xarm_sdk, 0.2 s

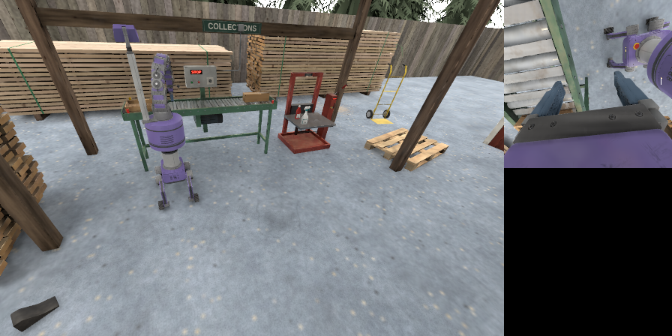R 461 -122 509, -2 0 -100, -100 1 2, 92. Base. Camera -2027 -34 1291, 74 -33 -58, -37 -93 6
arm.set_servo_cartesian([461.4, -122.2, 509.4, 179.1, -0.2, -90.3])
arm.set_gripper_position(836)
base.move(0.0, 0.0, 0.0)

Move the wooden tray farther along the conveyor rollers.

arm.set_servo_cartesian([478.5, -73.1, 499.9, 179.2, 0.2, -90.3])
base.move(0.0, -0.1, 0.0)
